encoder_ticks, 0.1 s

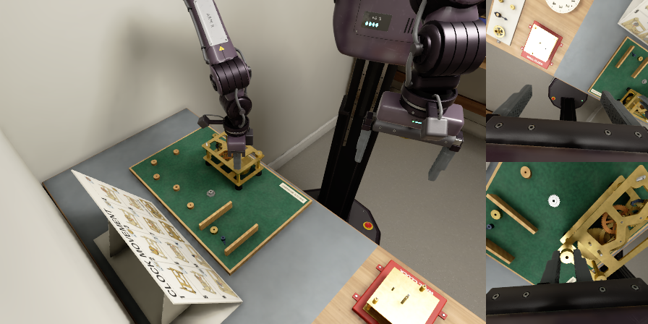R joints 96 63 -126 111 -60 -9 -158, 394 -306 134, 1 0 -100, -92 -39 -1, 20. L joints 125 11 -120 79 -76 38 154, 540 62 407, 0 0 -100, 0 -100 0, 110. Torso joints 907. Base. Camera 999 -26 811, -64 -28 -71, -38 92 -2
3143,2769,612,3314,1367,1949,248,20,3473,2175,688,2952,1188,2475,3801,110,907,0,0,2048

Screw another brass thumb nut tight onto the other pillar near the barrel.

3144,2769,610,3316,1367,1948,229,0,3473,2175,689,2953,1188,2475,3801,110,907,0,0,2048
